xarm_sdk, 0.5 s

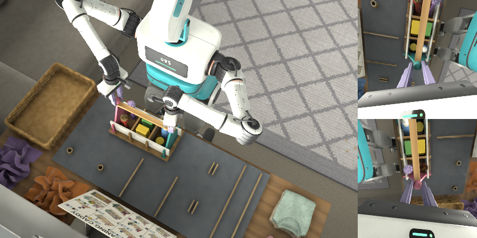R 338 -135 215, 1 0 -100, 98 -20 1, 28. L 331 136 214, 0 0 -100, -95 -31 1, 28. Base. Camera 904 443 1583, -40 -20 -89, -49 87 3
right.set_servo_cartesian([337.8, -135.4, 214.9, 179.5, 0.1, 78.6])
right.set_gripper_position(189)
left.set_servo_cartesian([330.8, 135.7, 214.4, 179.7, -0.1, -71.7])
left.set_gripper_position(189)
base.move(0.0, 0.0, 0.0)

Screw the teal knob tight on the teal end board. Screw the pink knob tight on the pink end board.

right.set_servo_cartesian([337.8, -135.4, 214.4, 179.5, 0.1, 95.8])
right.set_gripper_position(256)
left.set_servo_cartesian([331.5, 136.4, 214.4, 179.9, -0.1, -54.9])
left.set_gripper_position(289)
base.move(-0.1, 0.0, 0.0)
